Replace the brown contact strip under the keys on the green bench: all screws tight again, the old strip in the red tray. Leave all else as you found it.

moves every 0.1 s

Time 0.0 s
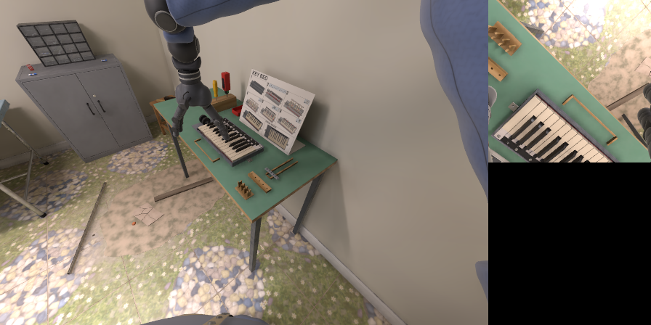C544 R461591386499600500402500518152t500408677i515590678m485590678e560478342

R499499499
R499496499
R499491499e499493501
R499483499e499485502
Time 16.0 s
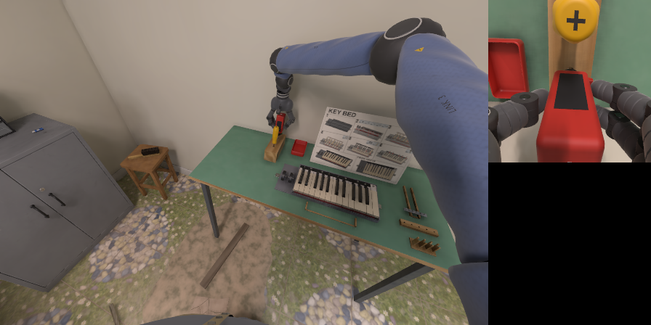C543 R547635471507598516409500541039t500469677i515531678m485531678e581524360

Rt500501500i500499500m500499500
R499500499t500511496i500492498m500492498
Rt500522492i500484495m500484495
Rt500530487i500477492m500477492
R499497500t500528488
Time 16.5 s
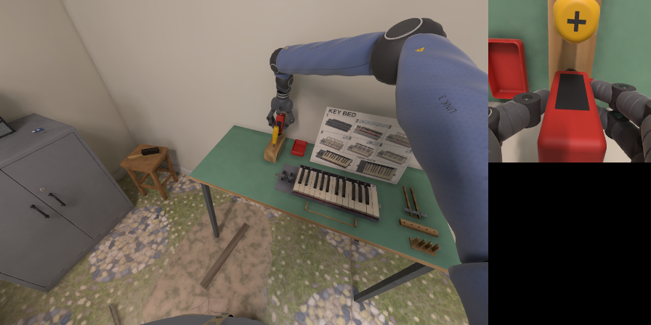C543 R547635471507598516409500541036t500472676i515530678m485530678e582524360

R499486500t500528489i500477493m500477493
R499473499t500528489
R498464499
R498460499
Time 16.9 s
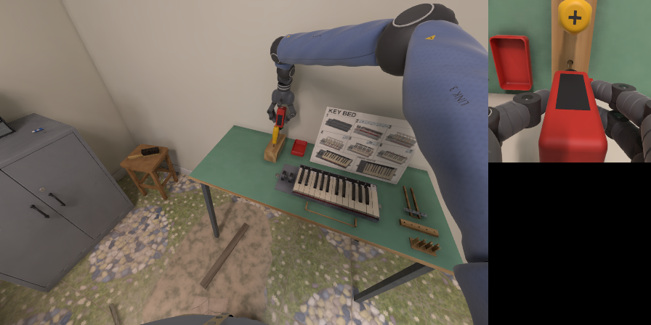C543 R547624471507598516409500541036t500472676i515530678m485530678e582519359

R498463499
R499471500e500482495
R499484500
hold
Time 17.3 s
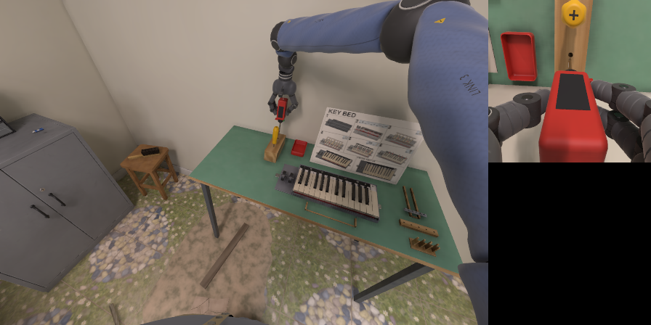C543 R547614471507598516409500541036t500472676i515530678m485530678e580512358

hold
hold
R505491490500503500500
R512484479500506500500
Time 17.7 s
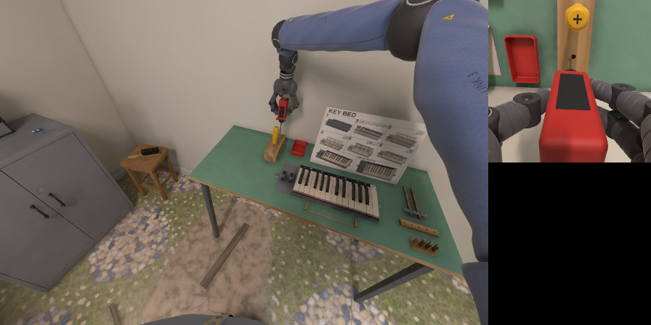C543 R549612468508598516410500544036t500472676i515530678m485530678e582511356

R522481468500508500500
R527484460500510500500
R528486457500512500500e554481474
R527489456499512500500e546477472
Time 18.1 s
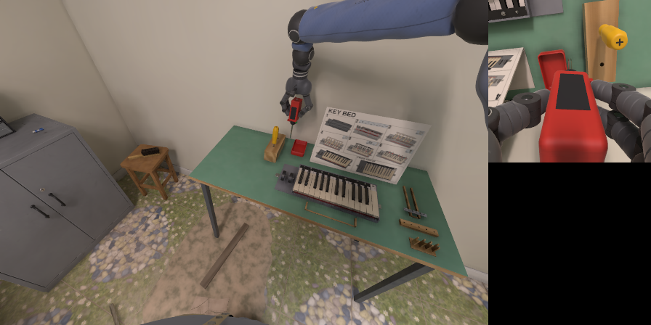C543 R561606452510598515418499557036t500472676i515530678m485530678e602502348

R526492454499512500500e543476470
R524496451499513501500e545483470
R523500450499513501500e546493472
R522504450498513500500e545498472
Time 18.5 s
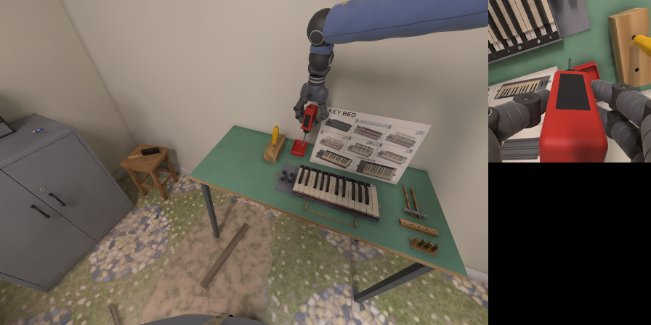C543 R573605431512598514431499572036t500472676i515530678m485530678e620495336

R520506450498512500500e537492471
R518508450499512500500e533487469
R517509449499513500500e534493470
R516510448499513501500e537501471
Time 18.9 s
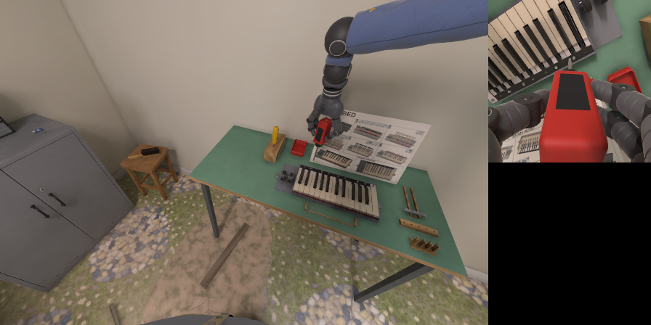C543 R582609409514598511446499584036t500472676i515530678m485530678e634491325

R517511449499513501500e537505471
R517511450498513500500e536506471
R517511451498513500500e534509472
R517510451499514500500e534509470
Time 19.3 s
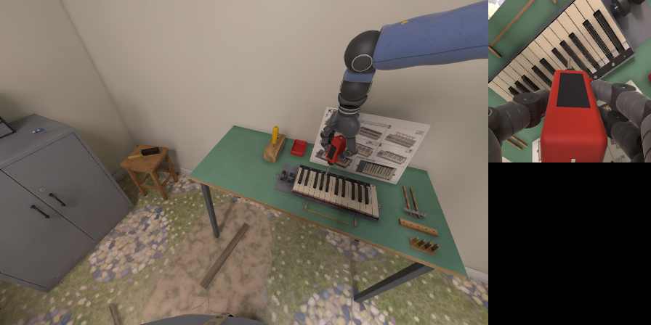C543 R590615387516598508463498593036t500472676i515530678m485530678e648493314

R517510451499514500500e534509468
R517510451499513500500e533511467
R517510451499513500500e533512465
R517511450499513500500e533512463
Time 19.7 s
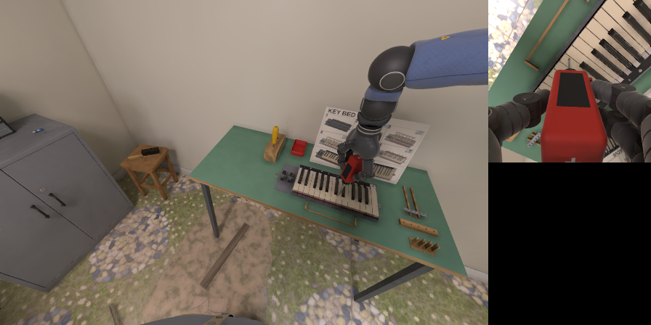C543 R599619365516599505483498599036t500472676i515530678m485530678e660496301

R517511450499512500500e532514462
R518511450499512500500e531516460
R517510452499512500500e530517459
R517511452499512500500e530518457
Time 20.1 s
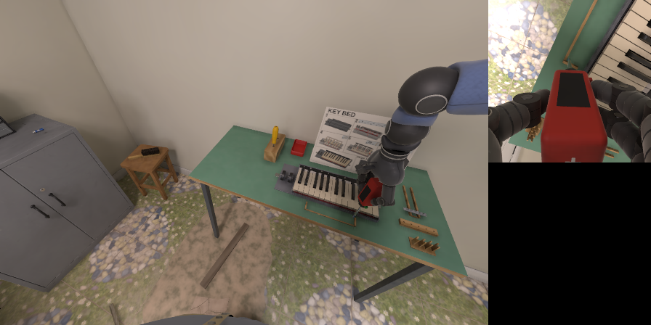C543 R607624343517599502502497600036t500472676i515530678m485530678e672501287

R517512452499512500500e529521456
R517513452499512500500e529524453
R516516454499512500500e527528454
R515521459499510500500e524531457
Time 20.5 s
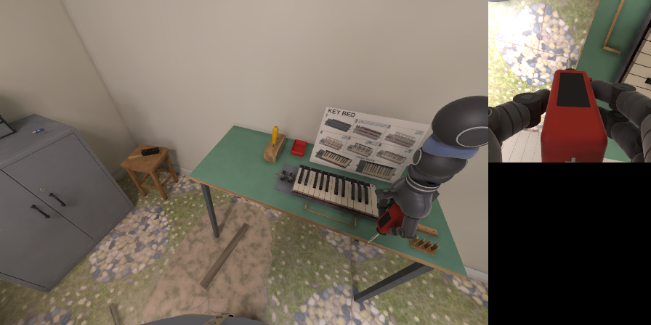C543 R616632322516599499520497598036t500472676i515530678m485530678e683510270

R509535475499506500500e517530476
R502547492e508530500
R499552501e504529511
R499551503
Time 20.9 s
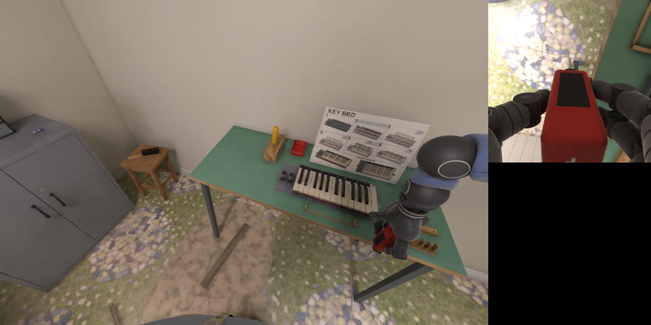C543 R617653318517599497523499597036t500472676i515530678m485530678e686521272

R499541501e508533499
R499529500
R499514501
R499503502
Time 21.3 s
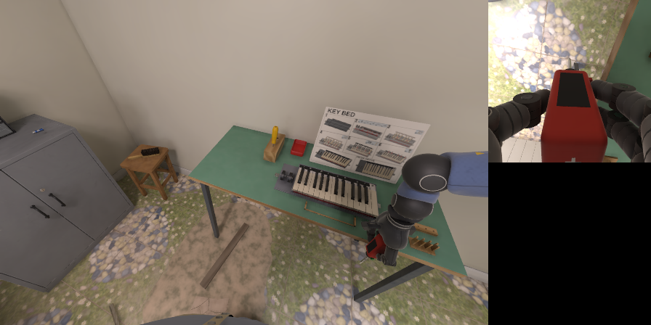C543 R617664318517599498523498597036t500472676i515530678m485530678e686530277

R498499501
Rt500527490i500476492m500476492
hold
hold
R500499502
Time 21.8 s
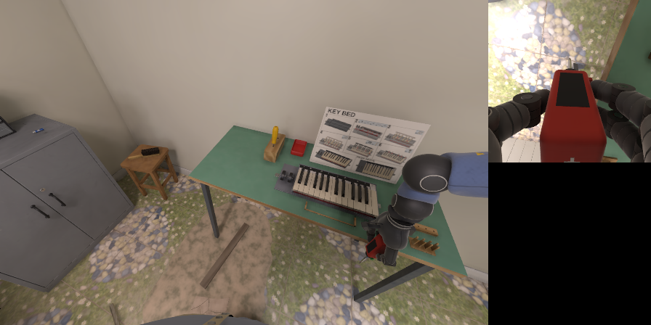C543 R617664318516599498523498597036t500471676i515529678m485529678e686530276

R500499503
hold
hold
hold
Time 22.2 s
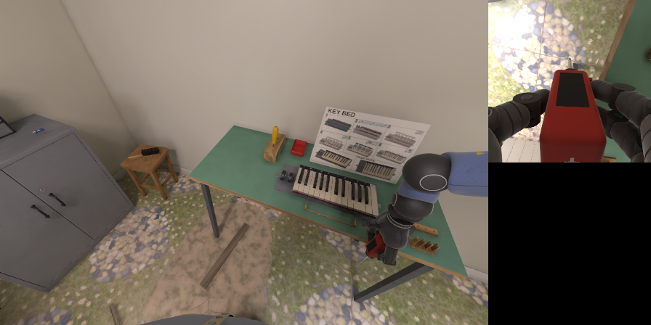C543 R618664318516599498523498597036t500471676i515529678m485529678e686530276

R500498506
R502497510500500501500
R503498510
R503499508
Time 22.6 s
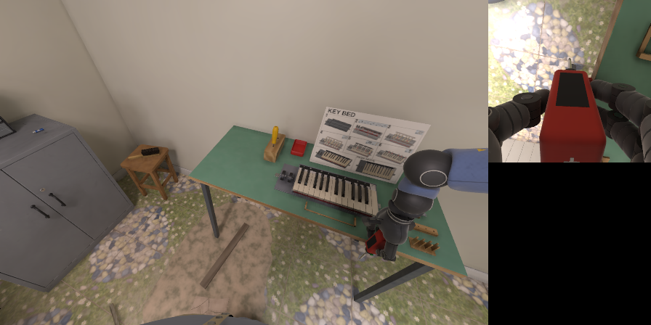C543 R619664321515599498523499597036t500471676i515529678m485529678e686530276

R502499508
R502499508
R501499505
R499499501
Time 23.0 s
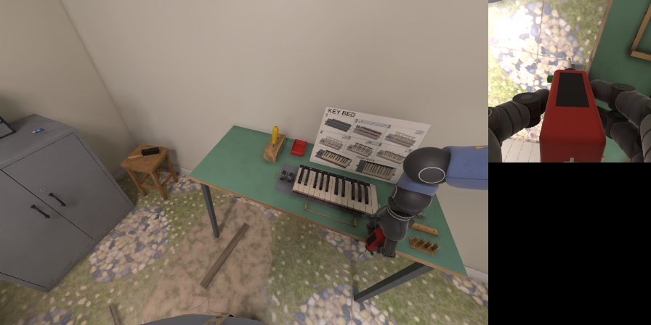C543 R620663324515599498523499597036t500471676i515529678m485529678e686530276

R497499497
R495499494
R495499492
R495499492e504502489
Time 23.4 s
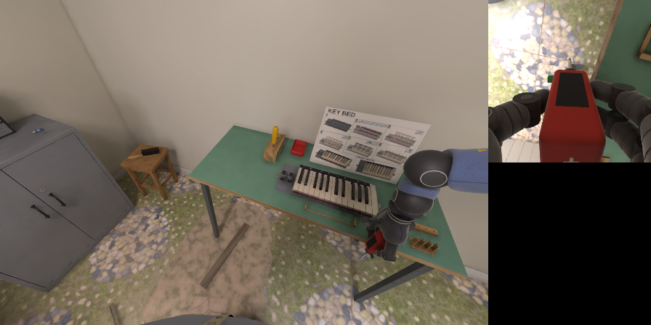C543 R618664320515599498523498597036t500471676i515529678m485529678e686531275

hold
hold
hold
R499487500
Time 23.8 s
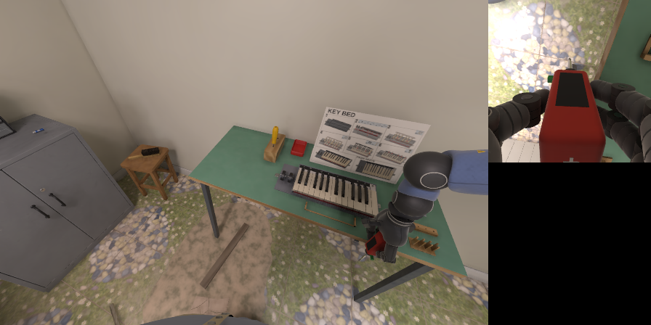C543 R618663320515599498523498597036t500471676i515529678m485529678e686530276

R499473500
R499461501e505485475
R498452502e504480474
R498448501e504481472
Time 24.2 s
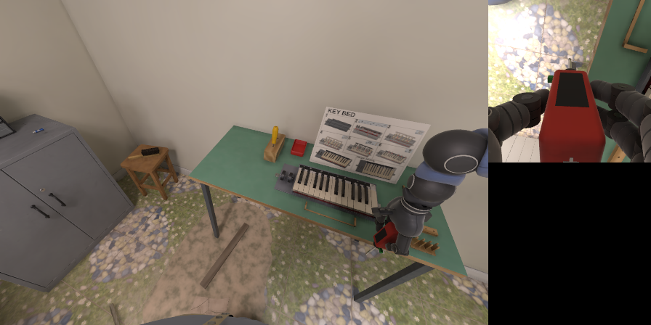C543 R618644320515599499523498597036t500471676i515529678m485529678e687522269

R500450504499499499500e504484475
R505457516499494499500e502487481
R511466529499488500500e499489487
R515475540499483500500e497481491
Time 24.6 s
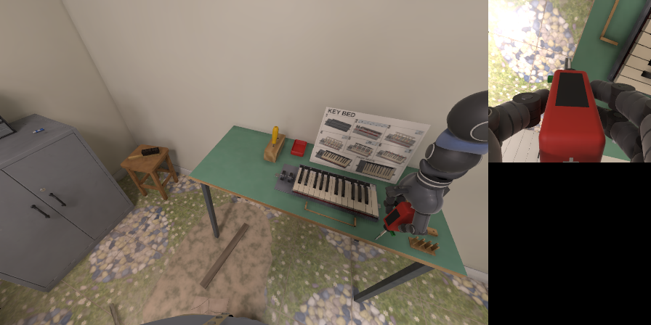C543 R621627328515599500510498599036t500471676i515529678m485529678e686514264

R518482545500480499500e496484496
R519486547500479499500e497493500
R519489548500478499500e500499501
R519490548501478499500e500501502
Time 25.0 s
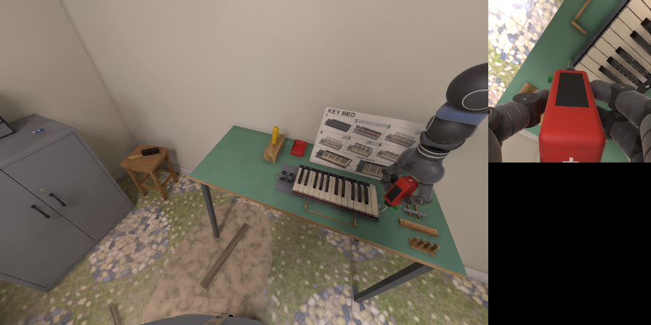C543 R630622349515599504477499597036t500471676i515529678m485529678e683507267

R519491547501479500500e499502503
R519492548501478500500e499502504
R519492548501478499500e498502507
R518492549501477499500
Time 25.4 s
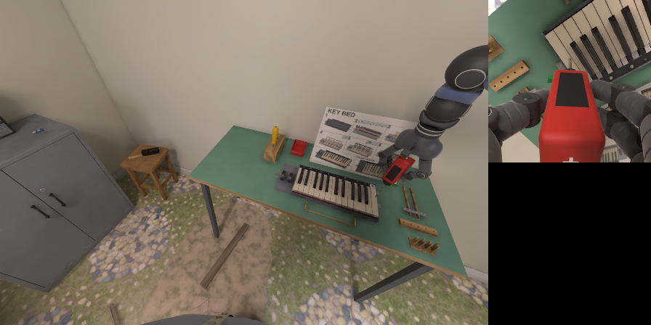C543 R638618370512599509446499584036t500471676i515529678m485529678e680505273

R516493548501477499500
R514494549501476499500
R509497549501474500500
R491504541502474500500
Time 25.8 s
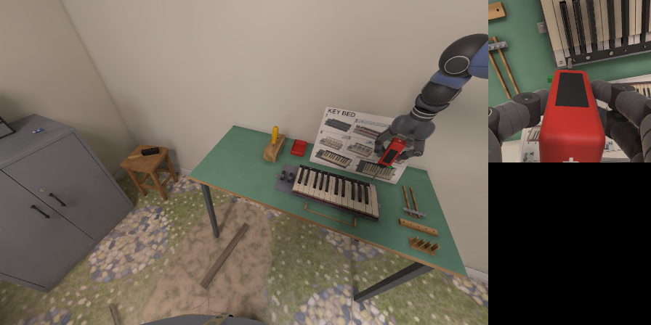C543 R643617391508599513419499558036t500471676i515529678m485529678e675505283

R476512529502477499500
R477517515501484499500
R487520506501492500500
R495513501
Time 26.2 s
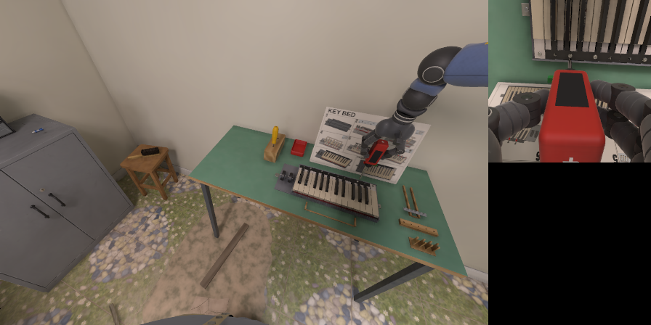C543 R636624397505599515409499541036t500471676i515529678m485529678e673507291

R498504499501499500500
hold
hold
hold
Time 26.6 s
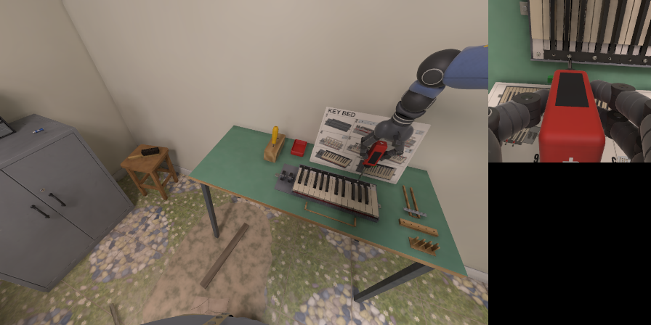C543 R635625397505599515408499540036t500471676i515529678m485529678e673508290

hold
hold
R499498499
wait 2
R498499500
hold
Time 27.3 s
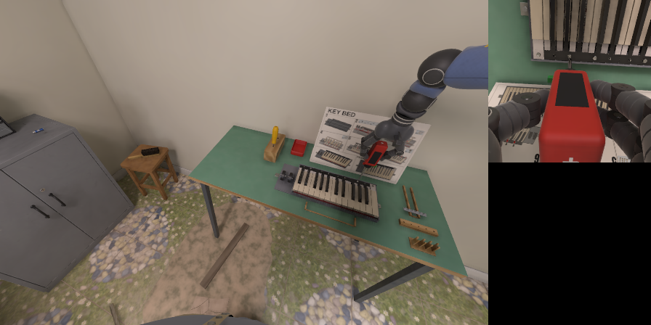C543 R635625397505599516408499540036t500471676i515529678m485529678e673508290

R499501500
R500505501
R500507501
R499506500
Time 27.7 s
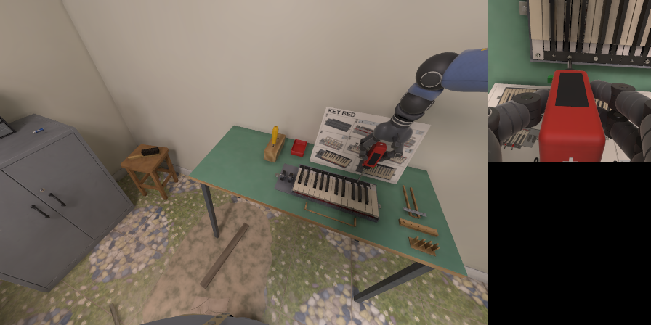C543 R635627397505599515408499540036t500471676i515529678m485529678e673509291

R499505500
R498505500
R498506499e506511496
R499507500e508515495
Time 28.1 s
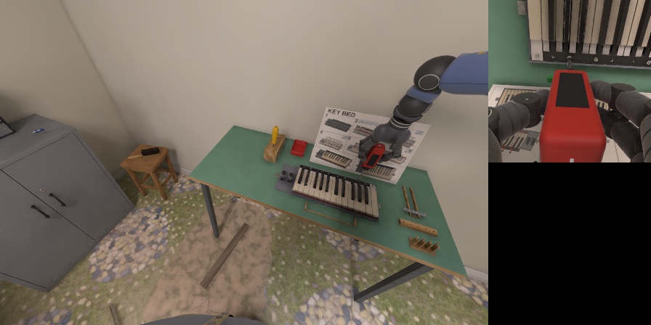C543 R635628397506599516408499540036t500471676i515529678m485529678e674511292

R500508500e508516495
Re508516495
hold
Rt500529488i500478493m500478493
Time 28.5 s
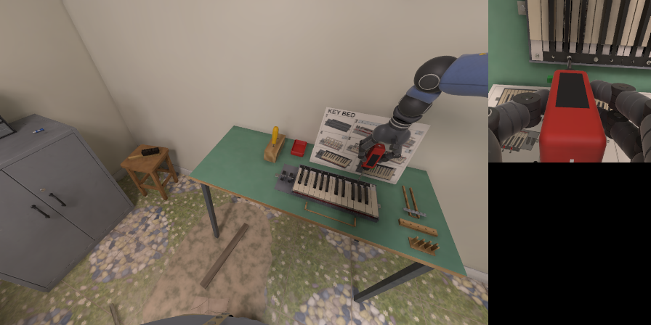C543 R636628397506599516408499540035t500471676i515529678m485529678e675515291

R500507500
hold
hold
hold
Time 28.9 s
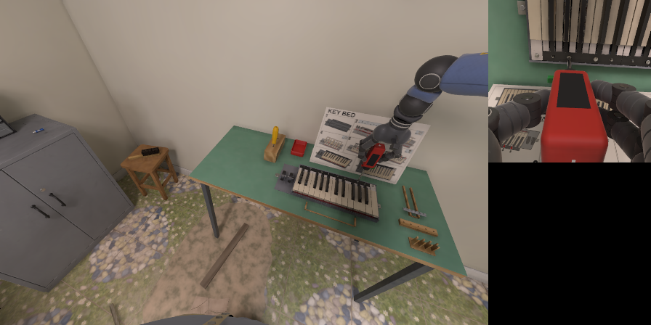C543 R636628397506599516408499540035t500472676i515530678m485530678e675514291

hold
R500508500
R500508500
R500508500
